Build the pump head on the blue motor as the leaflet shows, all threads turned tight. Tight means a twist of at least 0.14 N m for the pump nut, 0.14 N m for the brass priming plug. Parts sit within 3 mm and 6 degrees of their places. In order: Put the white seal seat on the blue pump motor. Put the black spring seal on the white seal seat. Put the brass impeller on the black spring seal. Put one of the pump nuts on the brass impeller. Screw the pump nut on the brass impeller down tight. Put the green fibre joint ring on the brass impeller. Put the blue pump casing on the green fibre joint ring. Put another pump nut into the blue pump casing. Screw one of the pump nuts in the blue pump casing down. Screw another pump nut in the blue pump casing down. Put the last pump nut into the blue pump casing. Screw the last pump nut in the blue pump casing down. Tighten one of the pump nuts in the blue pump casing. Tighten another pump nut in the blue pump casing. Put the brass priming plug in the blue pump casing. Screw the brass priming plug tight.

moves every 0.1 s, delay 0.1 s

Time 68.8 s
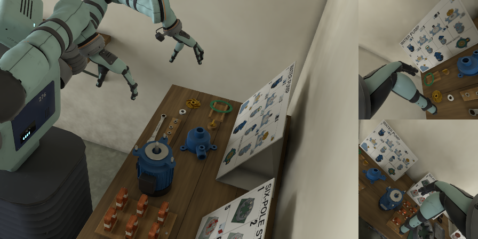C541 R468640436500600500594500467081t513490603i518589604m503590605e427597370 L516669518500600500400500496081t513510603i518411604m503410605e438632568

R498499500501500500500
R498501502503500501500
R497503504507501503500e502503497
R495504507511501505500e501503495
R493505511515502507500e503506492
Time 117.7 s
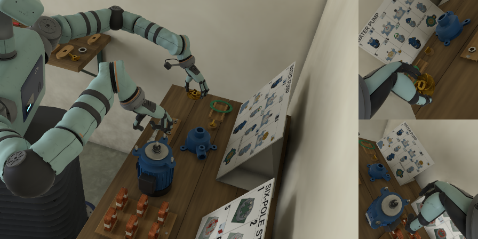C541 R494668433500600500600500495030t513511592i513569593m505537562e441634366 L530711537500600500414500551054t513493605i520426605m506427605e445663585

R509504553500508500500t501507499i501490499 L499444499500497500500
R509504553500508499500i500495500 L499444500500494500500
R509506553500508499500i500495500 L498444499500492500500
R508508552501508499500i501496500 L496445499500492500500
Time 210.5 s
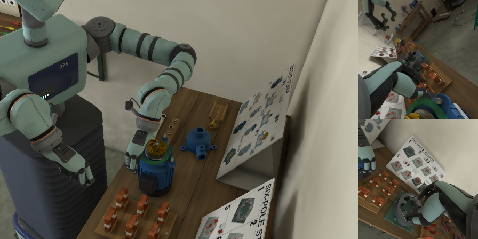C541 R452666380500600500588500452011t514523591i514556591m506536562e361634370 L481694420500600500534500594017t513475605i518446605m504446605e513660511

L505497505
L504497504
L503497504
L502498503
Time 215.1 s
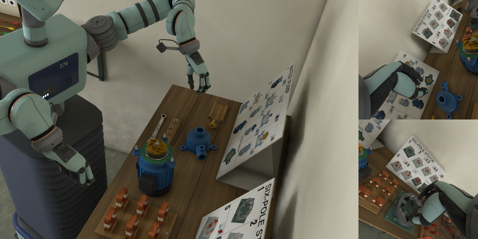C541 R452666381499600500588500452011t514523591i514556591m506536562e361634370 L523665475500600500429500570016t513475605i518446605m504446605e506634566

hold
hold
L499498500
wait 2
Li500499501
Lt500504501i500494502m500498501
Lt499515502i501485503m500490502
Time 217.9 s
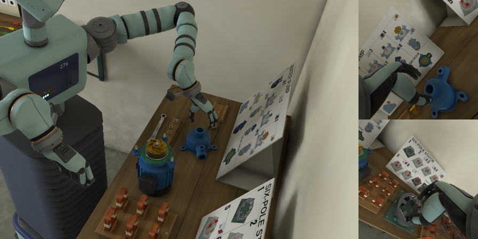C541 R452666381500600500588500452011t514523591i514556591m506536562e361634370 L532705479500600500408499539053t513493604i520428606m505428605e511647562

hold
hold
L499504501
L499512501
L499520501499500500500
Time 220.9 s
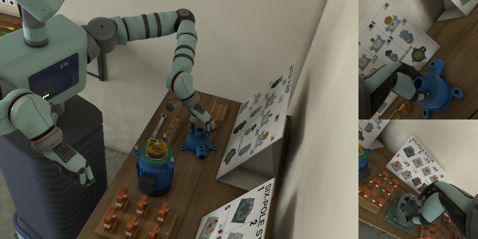C541 R452666381499600500588500452011t514523591i514556591m506536562e361634370 L532716479500600500408500539028t513482604i520442605m506441605e512653562

L499489501t501477493i498512497m499512496
L499470500t502474491i498513496m499514495
L499450500t502473491i498514496
L498441500
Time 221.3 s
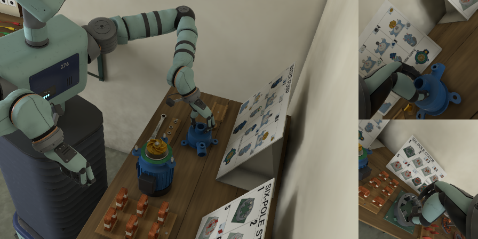C541 R452666381499600500588500452011t514523591i514556591m506536562e361634370 L532705479500600500408500539027t513481604i520442605m505441605e511647563

L498437500
L499437500500503500500
L499439500500506500500
L499441500500508500500
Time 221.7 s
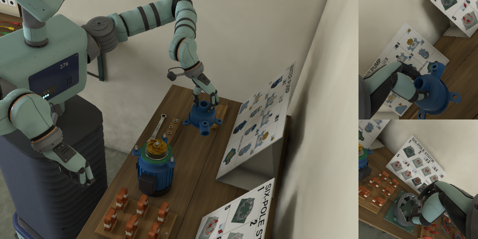C541 R452666381499600500588500452011t514523591i514556591m506536562e361634370 L532680479499600500410500543027t513482604i520442605m505442605e508638565

L498441499500508500500
L493446493500507499500
L486455485500507499500e501484484
L479468476500507500500e504487478
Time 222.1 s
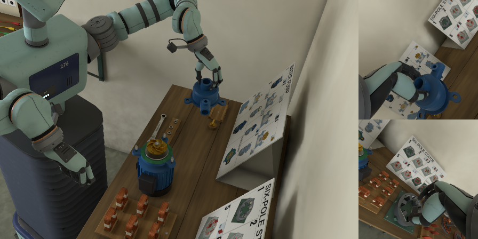C541 R452666381499600500588500452011t514523591i514556591m506536562e361634370 L529658476500600500416500554027t513482604i519442605m505442605e507631562

L473480468500507500500e506489469
L468489462500508500500
L465494459499508500500
L464496459499507500500
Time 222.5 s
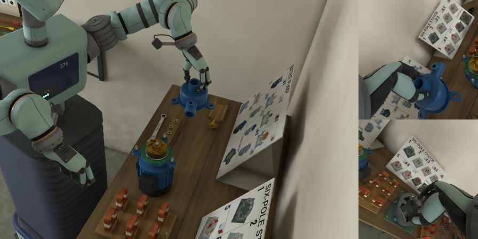C541 R452666380499600500588500452011t514523591i514556591m506536562e361634370 L516654459499600500422499563027t513482604i519442605m505442605e509626547

L463497459499507500500
L464498459499508500500
L465501460499508500500
L471509467499507500500
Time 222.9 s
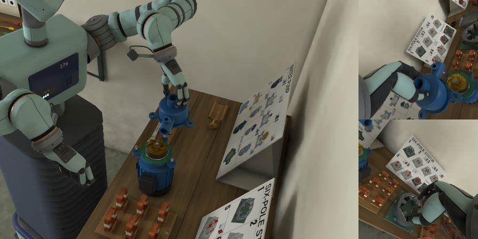C541 R452666380499600500588500452011t514523591i514556591m506536562e361634370 L501655440499600500430499572027t513482604i519442605m505442605e509624527

L478517476499507500500
L487526486
L494531495
L498523500
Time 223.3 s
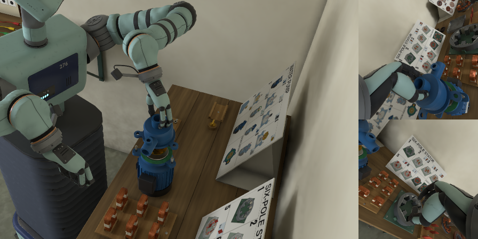C541 R452666380500600500588500452011t514523591i514556591m506536562e361634370 L495667432500600500435499576027t513482604i519442605m505442605e510629519

L499511502
hold
L499498502
hold
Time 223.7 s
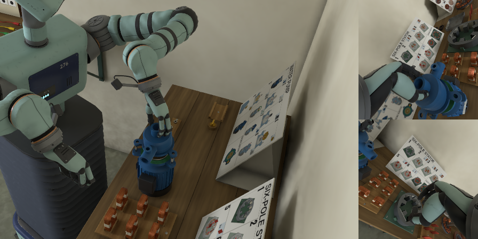C541 R452666380500600500588500452011t514523591i514556591m506536562e361634370 L495671432499600500435500576027t513482604i519442605m505442605e510631519

hold
hold
hold
hold
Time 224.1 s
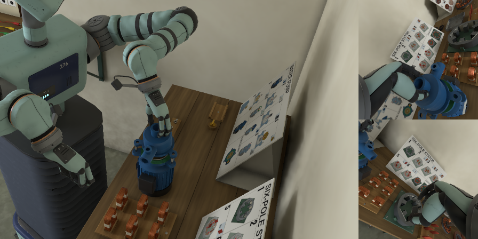C541 R452666380499600500588500452011t514523591i514556591m506536562e361634370 L495671432499600500435500576027t513482604i519442605m505442605e511631519

L500496503
hold
hold
hold
L500499503498503499500
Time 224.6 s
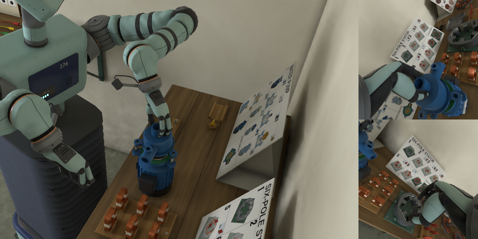C541 R452666380500600500588500452011t514523591i514556591m506536562e361634370 L495671433499600500435500576027t513482604i519442605m505442605e511631519

L500501504496506499500
L500501504497504499500
L501500503
hold
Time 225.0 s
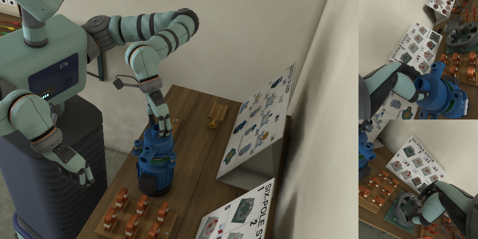C541 R452666380499600500588500452011t514523591i514556591m506536562e361634370 L495672433501600496439503579027t513482604i519442605m505442605e512634522

hold
hold
hold
hold
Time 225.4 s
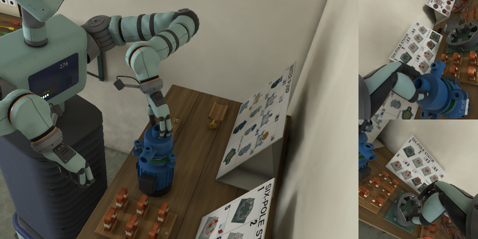C541 R452666380500600500588500452011t514523591i514556591m506536562e361634370 L496673433501600496439503579027t512481604i519442605m505441606e512634522

L498497501
hold
L499497502
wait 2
L499497501
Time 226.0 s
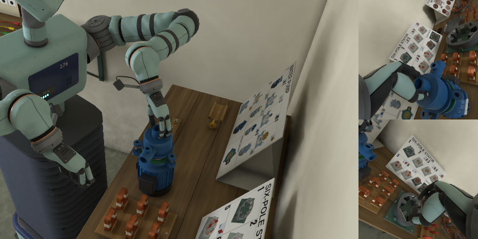C541 R452666380499600500588500452011t514523591i514556591m506536562e361634370 L495673433501600496439503579027t512481604i519442605m505441606e512634522

L499499501
L499501501
L499502501
L499504501
L499496501
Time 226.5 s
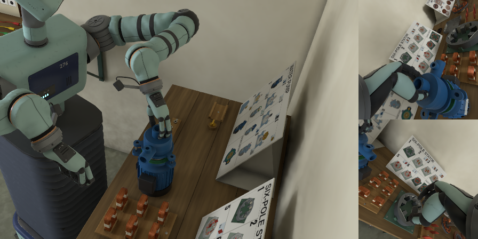C541 R452666381500600500588500452011t514523591i514556591m506536562e361634370 L495673433501600496439504579027t512481604i519442605m505441606e512635522

L500496501
hold
hold
hold
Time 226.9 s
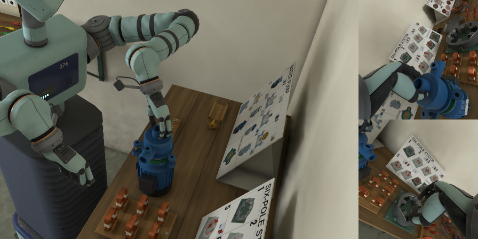C541 R452666380500600500588500452011t514523591i514556591m506536562e361634370 L495673433501600496439503579027t512481604i519442605m505441606e512635522

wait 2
L499500501
L499502501
L499503502
L499505501
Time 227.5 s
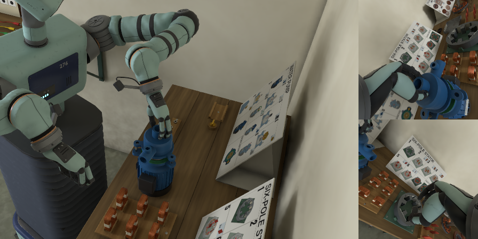C541 R452666380500600500588500452011t514523591i514556591m506536562e361634370 L495673433501600496439504579027t512481604i519442605m505441606e512635522

L500497501
hold
hold
hold
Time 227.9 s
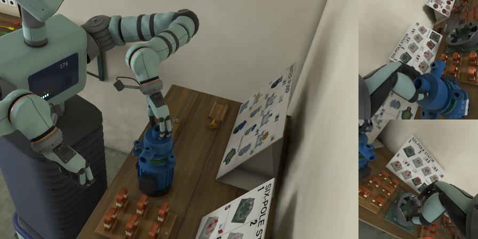C541 R452666380500600500588500452011t514523591i514556591m506536562e361634370 L496673433501600496439503579027t512481604i519442605m505441606e512635522

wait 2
L499497502
hold
L498497501500498500500
L498496501500495500500t504473491m499515494
L498496501500494499500
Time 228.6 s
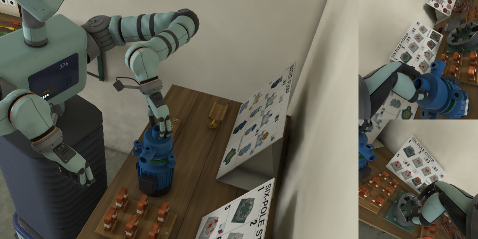C541 R452666380499600500588500452011t514523591i514556591m506536562e361634370 L495673433501600497436503577027t512481604i519442605m505441606e512634521

L498496501499495499500
L498496501499497500500
hold
hold
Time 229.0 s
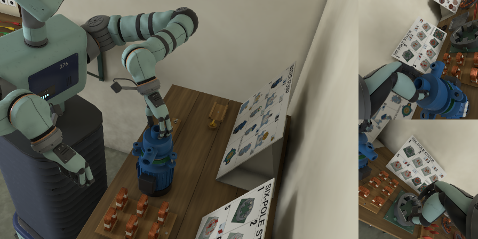C541 R452666380500600500588500452011t514523591i514556591m506536562e361634370 L495673433501600496432503573027t514481604i519442605m504442606e511632520

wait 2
L500497502498502501500
L500496503496503502500
L500496503497502501500t501473490i499513496m501514494
hold
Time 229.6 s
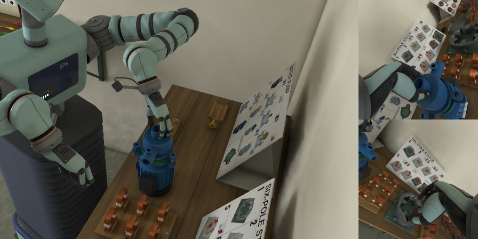C541 R452666380500600500588500452011t514523591i514556591m506536562e361634370 L495673433499600493434505575027t514481604i519442605m504442605e512634522

L500496502499500500500
L499496501
L499497501
L499499501
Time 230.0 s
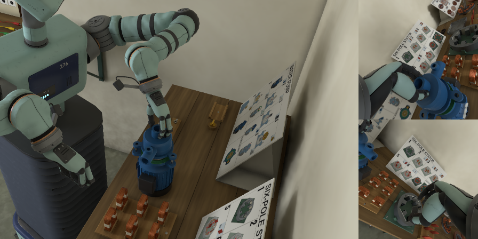C541 R452666380500600500588500452011t514523591i514556591m506536562e361634370 L495673433499600492434505575027t513481604i520442605m506442606e512634522

L499500502
L499501502
L499502501
L499502501
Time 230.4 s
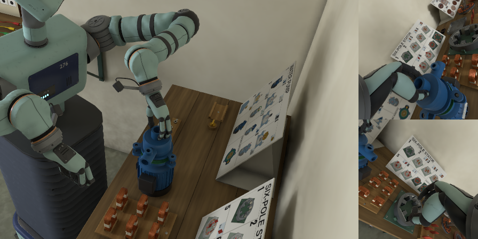C541 R452666380500600500588500452011t514523591i514556591m506536562e361634370 L495675433499600492434505575027t514481604i520442605m506442606e512635522

L500501502
L500501502
L499501502
L499501502
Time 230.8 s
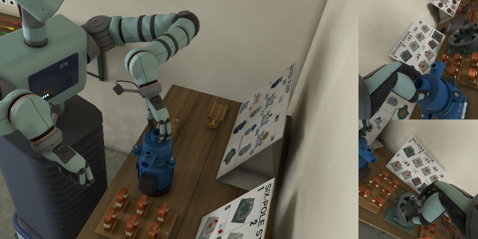C541 R452666380500600500588500452011t514523591i514556591m506536562e361634370 L495677433499600492434505575027t514481604i520442605m506442606e513637522

L499501502
hold
hold
hold
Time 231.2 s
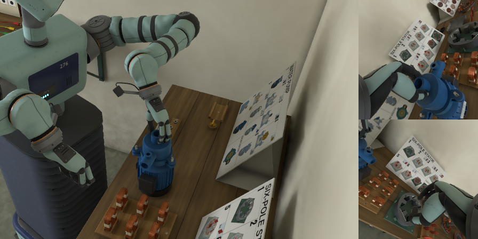C541 R452666380500600500588500452011t514523591i514556591m506536562e361634370 L495678433499600492434505575027t514482604i520442605m506442606e513637522

L499500501t500486497i499507499m500508498
Lt501500500i500500501m500501500
Lt500501500i500499500m500499500
Lt500501500i500499500m500499500
Lt500501499i500498499m500498499
Lt500502500i500497500m500497500
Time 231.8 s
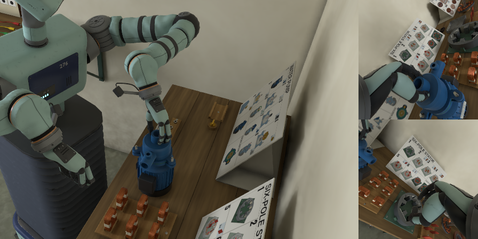C541 R452666380499600500588500452011t514523591i514556591m506536562e361634370 L495678433499600492434505575032t514484604i520440606m506439606e513637522

Lt500508500i500492500m500491500
Li500491500m500491500
Lt499506500m500494499
Lt499502500
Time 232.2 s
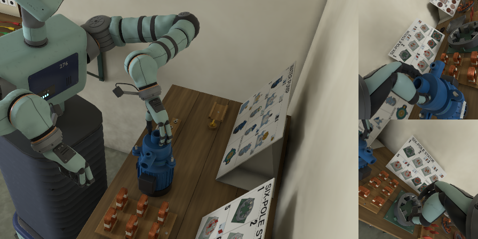C541 R452666380500600500588500452011t514523591i514556591m506536562e361634370 L495678433499600492434505575047t513491604i520431606m506431606e513637522

hold
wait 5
L501498501
hold
hold
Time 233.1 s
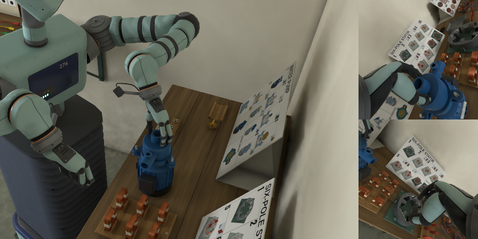C541 R452666380500600500588500452011t514523591i514556591m506536562e361634370 L495678433499600492434505575049t513491604i520430605m506430605e513637522

hold
L499492502
L500483503
L505475509
L510472518
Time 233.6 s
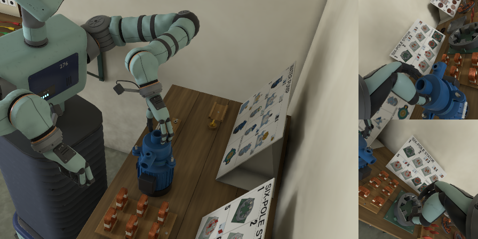C541 R452666380500600500588500452011t514523591i514556591m506536562e361634370 L496674434499600492435505575049t513491604i520430605m506430605e512634524

L519477531501499500500
L527485541503498500500
L530492546503498500500
L530497547503498500500
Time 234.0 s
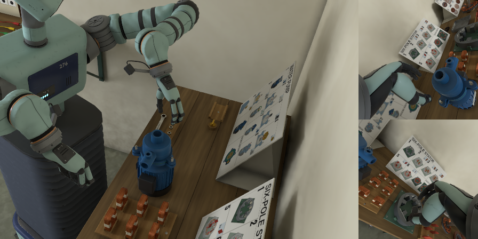C541 R452666380500600500588500452011t514523591i514556591m506536562e361634370 L505666448499600494433504574049t513491604i520430605m506430605e512632542

L531499547503497500500
L530499545503497500500
L526499540504497499500
L521499533504497499500
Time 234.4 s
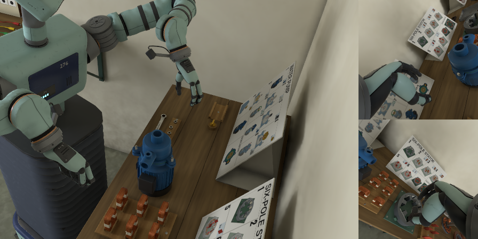C541 R452666381500600500588500452011t514523591i514556591m506536562e361634370 L518665468499600497430501572049t513491604i520430605m506430605e508634562

L512499519
hold
hold
L499498500
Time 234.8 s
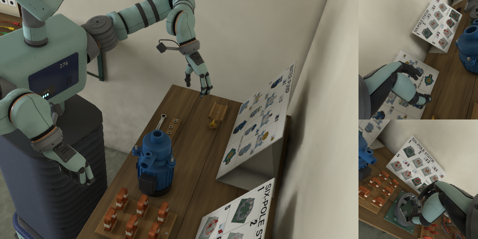C541 R452666381499600500588500452011t514523591i514556591m506536562e361634370 L523666475500600500429500571049t513491604i520430605m506430605e507634565

B499500501
B494501510
B484503526
B473505542
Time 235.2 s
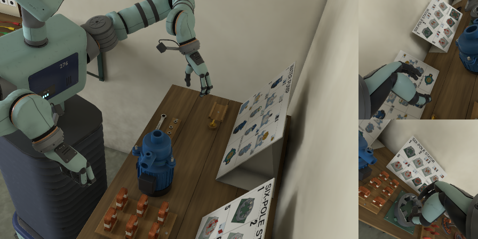C541 R454666382499600500589501454011t514523591i514556591m506536562e363634371 L522666478500600501427499569049t513491604i520430605m506430605e501634573

B465507554
B461507560
B461507561
L500500498 B466506555
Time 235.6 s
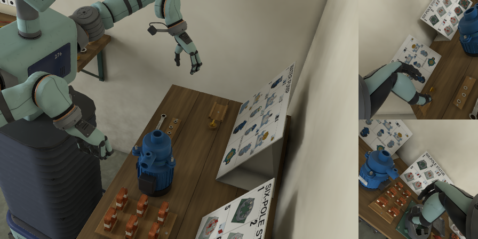C541 R460665408500600499595500470011t514523591i514556591m506536562e375634380 L511665514500600500417500556049t513491604i520430605m506430605e475634603

B473505543
B483503527
hold
hold
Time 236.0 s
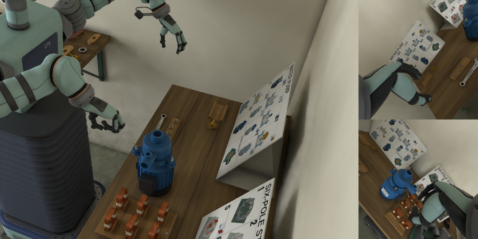C541 R463665423500600499598500481011t514523591i514556591m506536562e380635385 L502665535500600500411500546049t513491604i520430605m506430605e460634615

hold
hold
hold
hold
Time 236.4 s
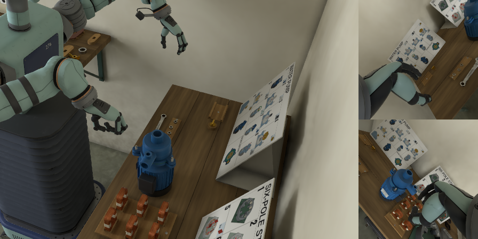C541 R464666422499600500598501481011t514523591i514556591m506536562e380634385 L503666533500600500411500546049t513491604i520430605m506430605e460634615

hold
hold
hold
hold
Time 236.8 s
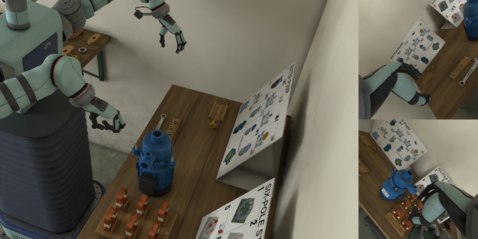C541 R464666422500600500598500481011t514523591i514556591m506536562e380634385 L503665534500600500411500546049t513491604i520430605m506430605e460634615

hold
Lt500503501i499496501m499506498
Lt500509501i496489501m498518489
Lt500515500i495484499m499528474
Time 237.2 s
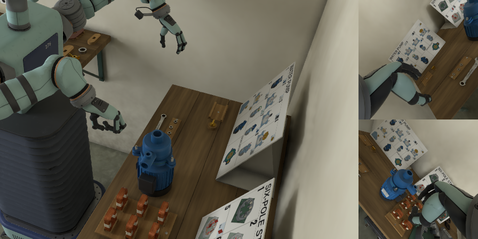C541 R464666422500600500598500481011t514523591i514556591m506536562e380634385 L503665534500600500411500546050t513493605i520428606m505434604e460634615

Lt500516498i495486497m500526466
Li496492498m501515473
Li497496499
Lm501502494
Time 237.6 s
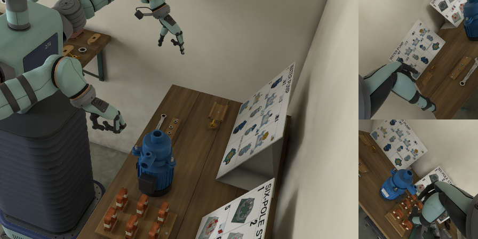C541 R464666422500600500598500481011t514523591i514556591m506536562e380634385 L503666533500600500411500546059t512509603i514411604m505463569e460634615

Lm500501495
L499499499t501492501i500503501m500500496
L500500496500501500500t500488497i500508500
L503502487500503500500t500485492i500512494
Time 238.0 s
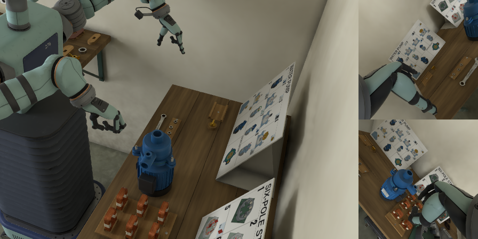C541 R464666422500600500598500481011t514523591i514556591m506536562e380634385 L503666533500600500411500546055t513506604i513414605m505464563e461634614

L508508470500503500500t500487487i500512490
L512516457500503500500t500489489i500510487
L512524454500503499500t500489493i500509491
L510532459499503499500t501490498i501510496
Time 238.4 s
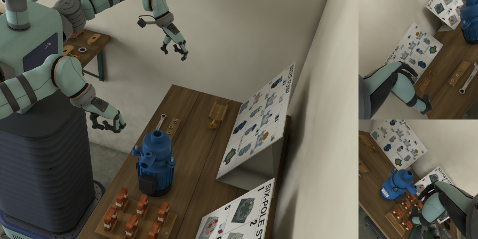C541 R464666422500600500598500480011t514523591i514556591m506536562e380634385 L508671519499600501414499550030t513490592i513430594m505463563e472638601

L508540469499503499500t500495499i501510499
L505546478499503499500t501498500i501505500
L502550487499503499500i500505500
L501553493499503499500i500502500
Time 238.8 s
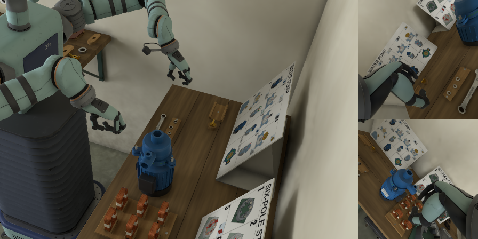C541 R464666422500600500598500481011t514523591i514556591m506536562e380634385 L511690506500600501416499554019t514483590i514440592m505463563e478649592

L500554497499503500500t500498500i500502500
L499553500500503500500
L499546501500503499500t500496499i501505498m500500499
L499536502499502499500t500498500i500501500m501500500
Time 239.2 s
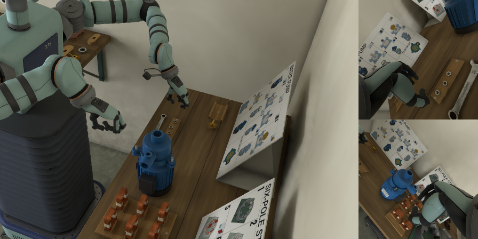C541 R464666422500600500598500481011t514523591i514556591m506536562e380634385 L512714504500600501419499558016t514481591i514442592m505464563e478663591

L498522501t500496499i500504499m500500499
L498510501500501500500t500499501i500498501m500500501
L499504501
Lt500501500
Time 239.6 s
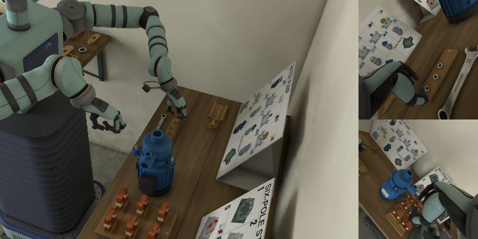C541 R464666422500600500598500481011t514523591i514556591m506536562e380634385 L512723505500600500420500560012t514478590i514444591m505464562e478667591

hold
hold
hold
L499499500500506500500
L499501500500512500500
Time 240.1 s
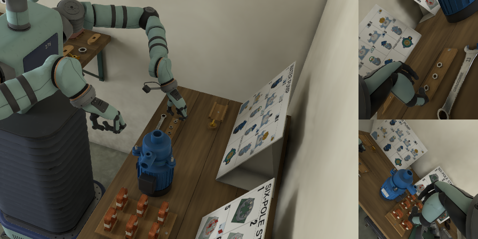C541 R464666422500600500598500481011t514523591i514556591m506536562e380634385 L512723504500600500422500563013t514479590i515442592m505464563e478667591

L499510501499514500500
L499519502499513500500
L500516502500508500500
L499509501
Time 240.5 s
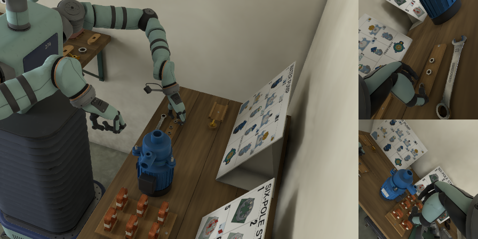C541 R464666422500600500598500481011t514523591i514556591m506536562e380634385 L512730505500600500434500575013t514479590i515442592m505464563e477671593

L499503500
hold
hold
Li499499501
Lt501498501i500502501
